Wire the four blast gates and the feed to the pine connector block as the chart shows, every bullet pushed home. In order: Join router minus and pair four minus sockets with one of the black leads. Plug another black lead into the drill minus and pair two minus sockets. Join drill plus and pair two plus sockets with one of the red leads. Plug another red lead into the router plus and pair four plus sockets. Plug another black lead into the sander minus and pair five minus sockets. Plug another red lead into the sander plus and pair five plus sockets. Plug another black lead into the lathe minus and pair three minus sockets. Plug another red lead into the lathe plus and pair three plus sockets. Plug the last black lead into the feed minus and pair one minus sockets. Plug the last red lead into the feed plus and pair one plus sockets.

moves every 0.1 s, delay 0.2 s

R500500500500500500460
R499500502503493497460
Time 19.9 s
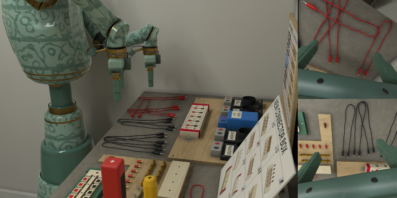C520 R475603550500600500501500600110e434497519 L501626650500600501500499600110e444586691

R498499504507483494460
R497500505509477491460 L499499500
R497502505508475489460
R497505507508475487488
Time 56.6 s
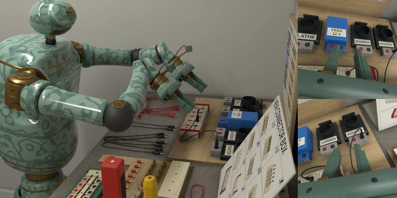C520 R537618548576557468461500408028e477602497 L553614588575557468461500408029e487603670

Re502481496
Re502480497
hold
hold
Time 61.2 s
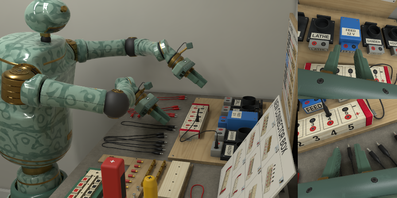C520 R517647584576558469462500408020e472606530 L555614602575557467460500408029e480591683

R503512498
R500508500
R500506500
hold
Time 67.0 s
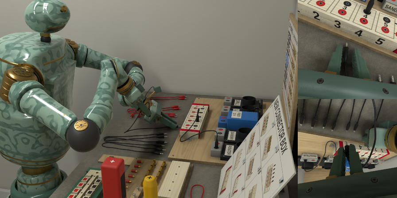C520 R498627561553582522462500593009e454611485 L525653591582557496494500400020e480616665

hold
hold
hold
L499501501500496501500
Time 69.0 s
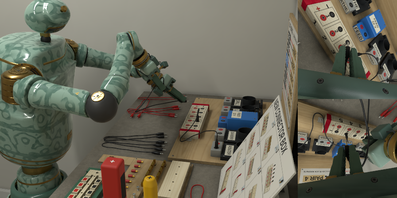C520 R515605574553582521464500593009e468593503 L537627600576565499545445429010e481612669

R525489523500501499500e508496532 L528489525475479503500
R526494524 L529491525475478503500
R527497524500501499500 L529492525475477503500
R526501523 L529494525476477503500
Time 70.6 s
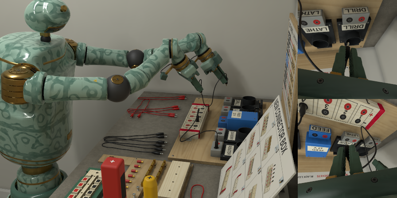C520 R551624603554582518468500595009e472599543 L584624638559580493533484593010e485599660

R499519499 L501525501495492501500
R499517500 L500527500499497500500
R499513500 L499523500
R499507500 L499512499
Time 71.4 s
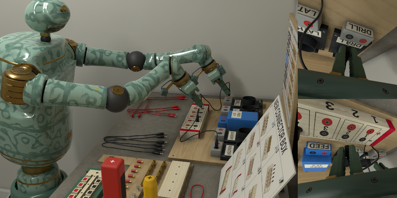C520 R551637603555582518468500595009e471605542 L586637639557582493513500599010e484603657

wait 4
R500502500 L498499500500500502500
R501506500 L496499500500500504500
R501506500 L497501499500500504500
R500505500 L498504499
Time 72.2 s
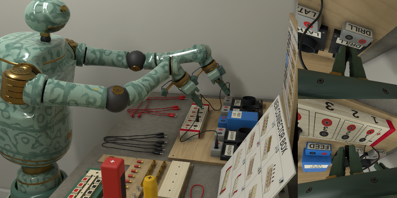C520 R551638603554582518468500595009e471606543 L585637640554584493513500599010e485601656

R499505500 L499504499
R499505500 L499504501
R499504500 L499503501
R499506500 L500503500
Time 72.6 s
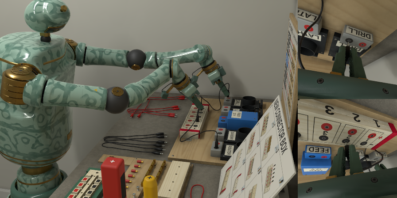C520 R551640604555582518468500595009e471607543 L585639639553585493513500599010e485600655

R500504500500500501500 L500504500
L500504500
L500504500
L499505500
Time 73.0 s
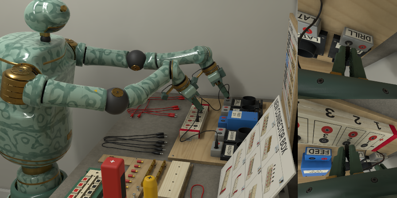C520 R551641603554582518469500595009e471607543 L585641639553584493513500599010e485601655

L499504500
hold
hold
hold
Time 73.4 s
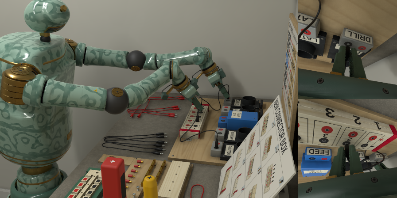C520 R551641603554582518469500595009e471607543 L585642639553584493513500599010e485601655

R500506501500500501500 L499506500500500501500
R500510501499500502500 L499511500500500502500
R500514501 L500514500500500503500
R500515501499500503500 L500515500500500504500
R500514501 L500514500
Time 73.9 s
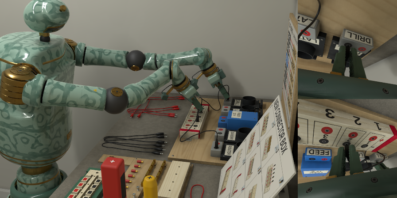C520 R551642603554582518469500595009e471607544 L585642639553584493513500599010e485599653

R500510501 L499510500
R500504501500499502500 L499504500500500501500
R500498501501499501500 L498498500500500499500
R500496501501500500500 L499497500
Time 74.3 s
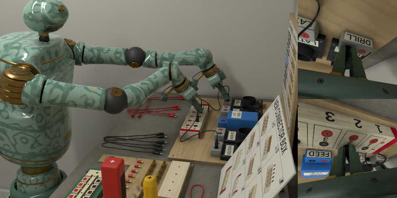C520 R551643603554582518469500595009e471608544 L585644639552585493513500599010e485599652

hold
L499497499
hold
hold
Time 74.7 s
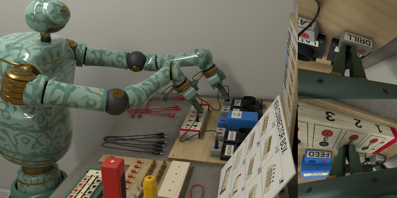C520 R551643603553583518469499595009e471608543 L585643639553585493513500599010e485602655

R500497501500500499510 L499498500499500500510
R500498501500500499507 L499499500499500500506
hold
R498498499 L499501500
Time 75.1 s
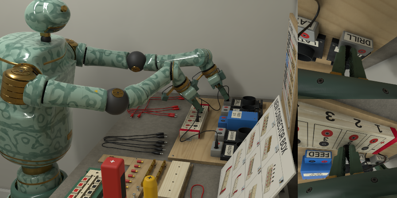C520 R551642604553583518469500595019e471607544 L585643639553585493513500599020e485602655

R493486497 L498497500
R488473495501500499512e505493484 L495492500
R486463493501499498500 L494490501
R485459491501499498500 L495490500
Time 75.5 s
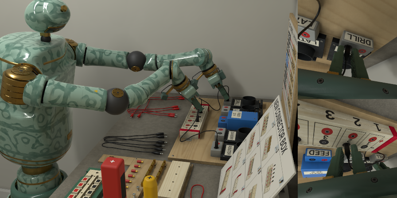C520 R549639603554582518469500595017e471607540 L585642639553585493513500599016e484603656

R482459485501498497500 L496491500
R477462477502498496500 L495490500
R473470469503498496500 L495490500e498500509
R470478465503497495500 L495490500500500500512
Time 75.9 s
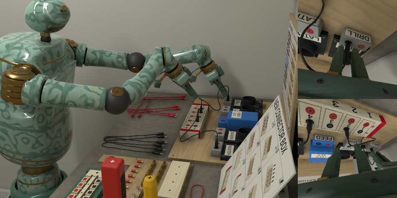C520 R542622598558579521466500594028e472603528 L583638640553585493513500599016e484605659

R469486462502497495500 L495490501
R468491460502498496500 L496490500
R468495460502498496500 L497488500
R468498460502498496500 L497485500
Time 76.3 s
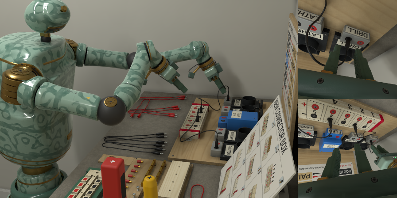C520 R529613584563573526463499593028e468606508 L581634640553585493513500599028e484604662

R467500459502498496500 L498484500
R468501461502498496500 L499485500
R472502466501498496500 L500485500
R477502472501498497500 L501486500
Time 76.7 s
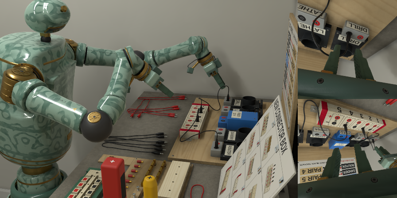C520 R515613567567568530460499592028e456610488 L580628640553585493513500599028e484602662

R486501484 L501491500
R495501494500500500500
hold
hold
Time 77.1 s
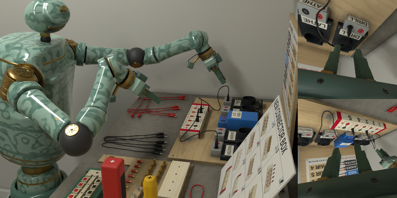C520 R506613558569564532458499591028e449612480 L581624640553585493513500599028e485599661

hold
B495495500
B486486500
B477478500
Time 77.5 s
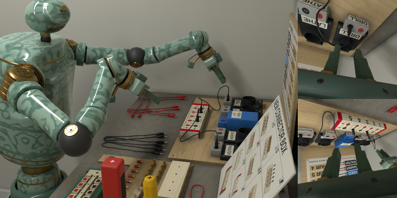C520 R506613558569565532459500591028e448612479 L581624640553585493513500599028e484599660

B472471500
B470469499
B471471499
B475475500
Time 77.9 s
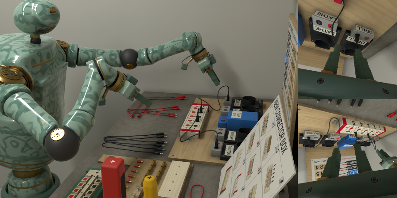C520 R495613549570565532459500591028e436612469 L569623630553585493513500599028e472599650

B483483500
hold
hold
hold
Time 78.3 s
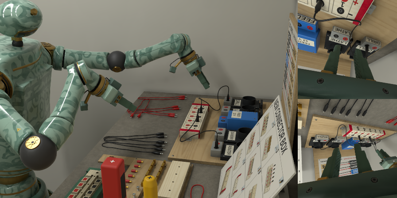C520 R485613540570564532459500591028e427612463 L559623622553585493513500599028e464599643

hold
hold
hold
hold
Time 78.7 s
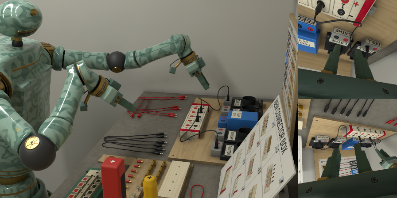C520 R485613540570565532459500591028e428612463 L560624622553585493513500599028e464599643

hold
hold
hold
L498495502502502500500
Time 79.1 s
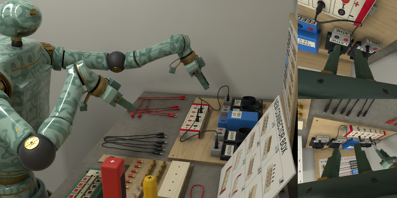C520 R485613541569565532459500591028e428612463 L560624622553585493513500599028e464599643

L495486507506506499500e499495509
L491476513511512499500e498490518
L484470519517518500500e496485526
L476470523523523502500e493482533
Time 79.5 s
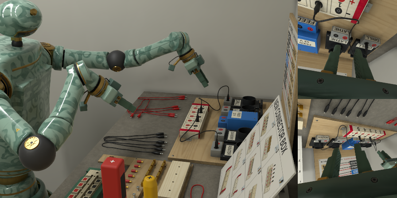C520 R485613541569565532459500591028e428612463 L558618625553584495522491597028e464597647

L466475527527527506500e489478539
L455486533531531512500e485476543
L446498539533533518500e480479544
L439511543531532524500e477480542
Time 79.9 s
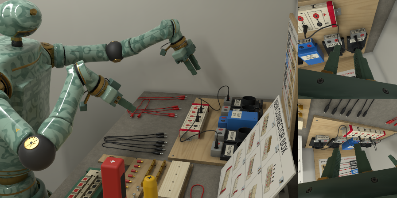C520 R485613541569565532459500591028e428612463 L545608637549587509557460571028e460589664

L433520546529531529500e473482541
L432525546524529531500e472486537
L434526543519526532500e474490531
L442523535513521529500e477492524
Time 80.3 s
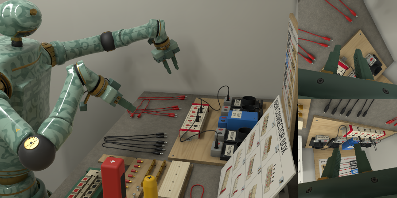C520 R485613541569565532459500591028e428612463 L519616656527591531592467518028e449582682

L453518526508515524500e481494518
L469511516505509516500
L484505508502505508500
hold
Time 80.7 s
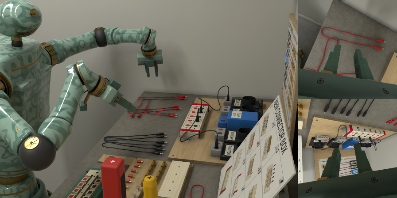C520 R485613541569565532459500591028e428612463 L500624669506591542600497492028e441580691

L499499500500500501500
hold
hold
L499512500
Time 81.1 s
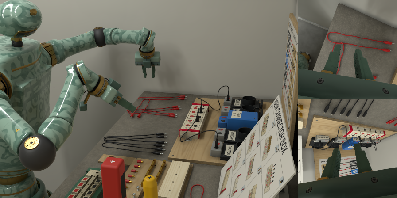C520 R485613541569565532459500591028e428612463 L499624669504591542599500490028e441580692

L498531499
L498542499
L499542500
R499499499 L499534500
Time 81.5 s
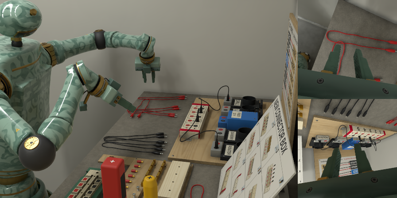C520 R485613541569565532459500591028e428612463 L499635669504591542600500490028e441586692

L499524500
L499513499
L499505499
hold
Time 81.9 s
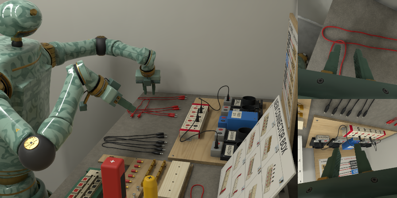C520 R485613540569565532459500591028e428612463 L499646669504591542600500490028e441591692

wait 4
R499500499
hold
hold
L500501500500500500488
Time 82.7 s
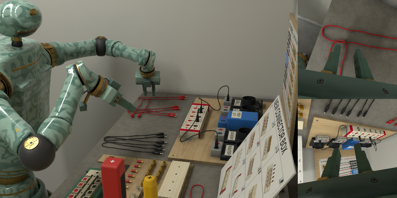C520 R485613540569565532459500591028e427612462 L499646669504591542599500490028e441592692

L501507499
L503512498
L502513499
L500512500
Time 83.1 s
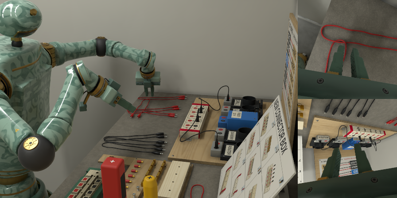C520 R485613540569565532459500591028e427612462 L499648668504591542599500490016e442593691

L499511500
L500509500
L500505499
hold
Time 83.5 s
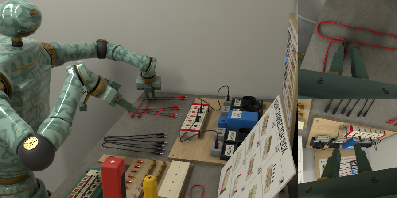C520 R485613540569565532459500591028e427612462 L500654669504591542599500490016e442595691

hold
L500501500500500500485
L500499500
L499494500
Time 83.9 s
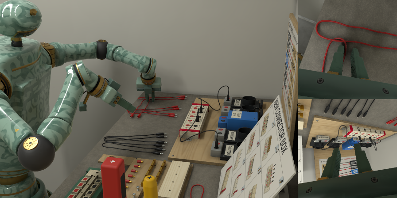C520 R485613540569565532459500591028e427612462 L500654668505590542600500490005e442595691

L499486500
L499475500
L500466500500501500500
L500460500500508499500
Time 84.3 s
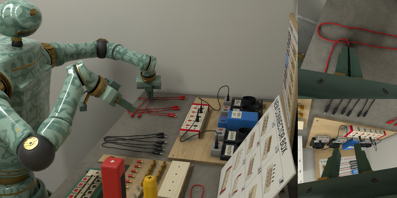C520 R485613540569565532459500591028e427612462 L500648668505591542599500490002e442593691

L500455500501516497500
L500452500502521496500
L500450500503523496500
L501450499504523495500
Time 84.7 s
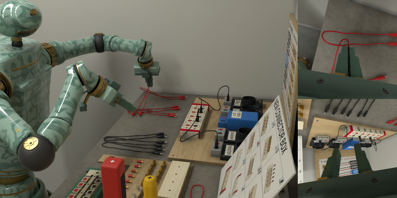C520 R485613540569565532459500591028e427612462 L500627668519589541594495466002e438586695

L501450500505522495500
L501449500505521495500
L500450499506521495500
L500450499507520495500
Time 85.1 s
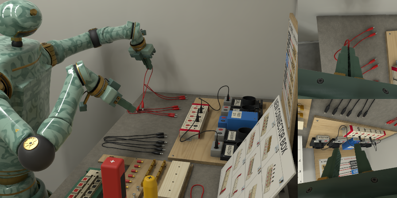C520 R485613540569565532459500591028e427612462 L500608668537585538580492440002e433581698

L501450500508520495500
L501453499508519495500
L500459499509518494500
L500469500508516495500
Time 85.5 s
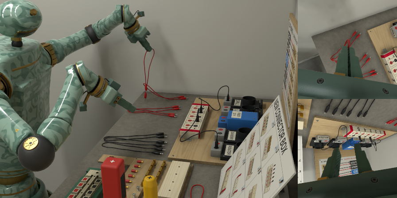C520 R485613540569565532459500591028e427612462 L500585668555577532555495417002e431577700

L500479500507513496500
L500490500504507497500
L500497500
hold
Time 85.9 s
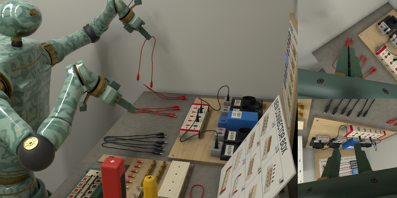C520 R485613540569565532459500591028e427612462 L500578668564571529542500409002e429577701

L500500500500500500500
hold
hold
L499499500
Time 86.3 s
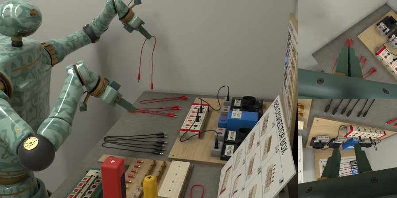C520 R485613540569565532459500591028e427612462 L501578668564571529542500409002e429578701

hold
hold
L501500497500497501500
L502500493499493502500
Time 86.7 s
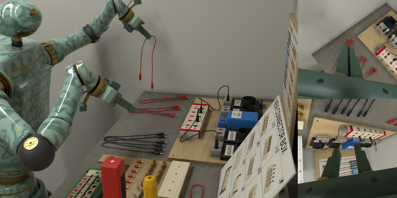C520 R485613540569565532459500591028e427612462 L501578668564571529542500409002e429578701

L504501488499493501500
L506501485
L509502480
L511502476
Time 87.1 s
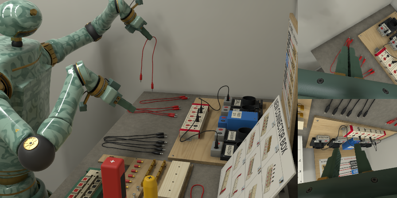C520 R485613540569565531459500591028e427612462 L502578663561572534549500413002e434574697

L513503471499497501500
L515503467499493501500
L517504462499491501500
L518505457498490501500e524474461
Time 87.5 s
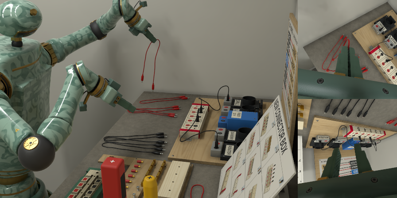C520 R485613540570565531459500591028e427612462 L508580649557573537554500416002e442570688

L519505455498489501500
L519503455499489501500
L520504456499490501500
L519504457499490501500
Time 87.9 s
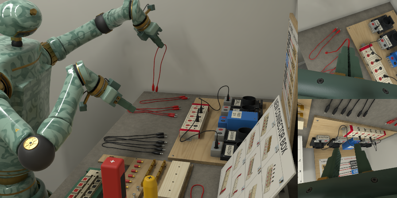C520 R485613540570565531459500591028e427612462 L516582630549575544567500426002e452560668

L516507461499490500500
L513510465499490500500
L510515471499491500500
L506519475500493500500
